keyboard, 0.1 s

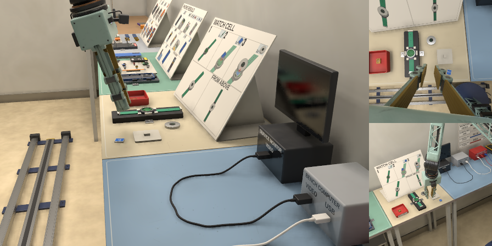R -171 327 1015, 26 96 6, 3 6 -100, 28. Base. Camera 414, 0 36 93, 100 0 0

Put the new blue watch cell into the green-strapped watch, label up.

> s10 e1 j1
